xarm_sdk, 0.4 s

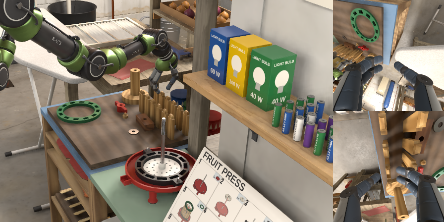R 701 103 938, -5 16 -99, -100 -6 4, 35, tips 0 -27 145, 12 25 146, -12 25 146. L 348 449 1034, 46 -26 -85, -4 95 -31, 24, tips 0 21 146, 12 -20 147, -12 -20 147. Base. Camera -115 -1528 1773, 41 79 -46, 90 -44 3
right.set_servo_cartesian([701.4, 103.4, 937.6, 177.9, 9.6, -86.7])
right.set_gripper_position(234)
right.move_thumb(0.0, -26.8, 144.9)
right.move_index(11.5, 25.0, 146.3)
right.move_middle(-11.5, 25.0, 146.2)
left.set_servo_cartesian([348.5, 449.4, 1034.0, -160.0, 25.1, -168.6])
left.set_gripper_position(160)
left.move_thumb(0.0, 20.9, 145.5)
left.move_index(11.5, -20.0, 146.6)
left.move_middle(-11.5, -20.0, 146.6)
base.move(0.0, 0.0, 0.0)

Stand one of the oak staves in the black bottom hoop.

right.set_servo_cartesian([700.7, 103.0, 894.5, 178.1, 10.0, -86.1])
right.move_thumb(0.0, -26.9, 144.8)
right.move_index(11.5, 25.3, 146.2)
right.move_middle(-11.5, 24.6, 146.4)
left.set_servo_cartesian([348.6, 449.7, 1034.0, -160.0, 25.1, -168.6])
left.set_gripper_position(163)
left.move_thumb(0.0, 20.4, 145.6)
left.move_index(11.5, -20.4, 146.8)
left.move_middle(-11.5, -20.4, 146.8)
base.move(-0.1, 0.0, 0.0)
